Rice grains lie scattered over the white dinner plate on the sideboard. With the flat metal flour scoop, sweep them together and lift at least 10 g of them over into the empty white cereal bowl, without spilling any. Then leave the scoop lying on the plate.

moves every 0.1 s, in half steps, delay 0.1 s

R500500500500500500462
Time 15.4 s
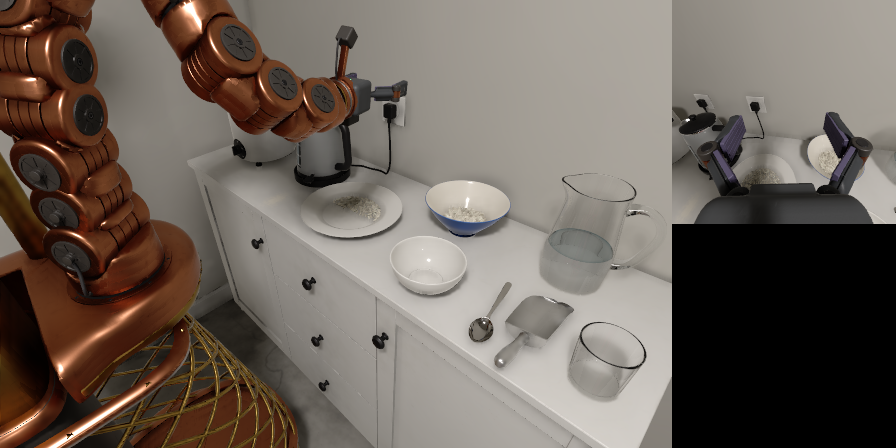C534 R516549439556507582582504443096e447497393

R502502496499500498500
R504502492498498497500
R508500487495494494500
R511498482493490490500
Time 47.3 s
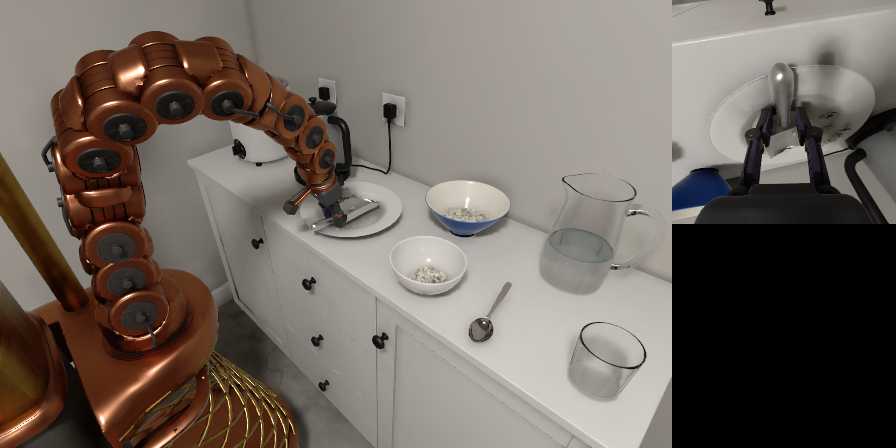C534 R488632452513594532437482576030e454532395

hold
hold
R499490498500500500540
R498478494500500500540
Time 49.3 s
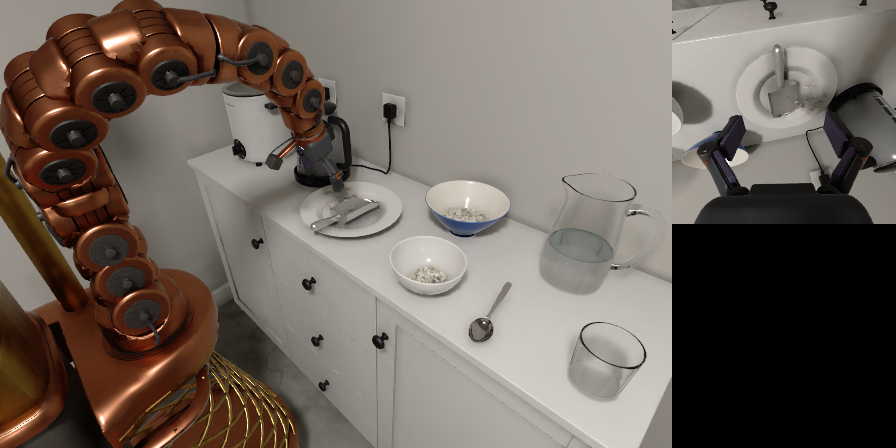C534 R485600445513594532437483576096e440519383

hold
hold
hold
hold
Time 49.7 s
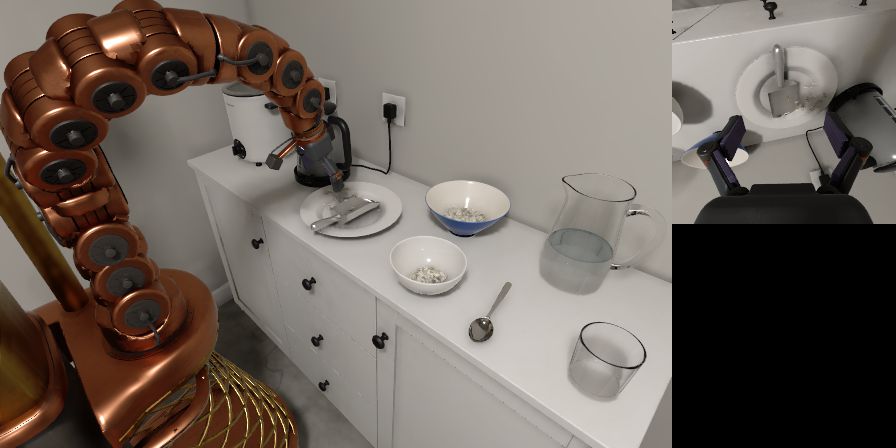C534 R485600444513594532437483576096e440519383

done
